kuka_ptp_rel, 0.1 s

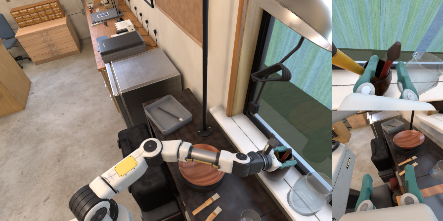R joints 80 21 71 145 60 52 34, 322 -55 248, 10 89 -45, 99 -9 6, 72. L joints 28 87 90 69 25 -37 -117, 763 80 307, 97 -10 -22, -13 -98 -15, 40. Torso joints 724. Camera 299 -168 987, 15 69 -70, 93 -34 -13

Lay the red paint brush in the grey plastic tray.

L: PTP_REL {A1 0.83, A2 0.13, A3 0.17, A4 1.59, A5 -1.06, A6 -0.86, A7 1.09}
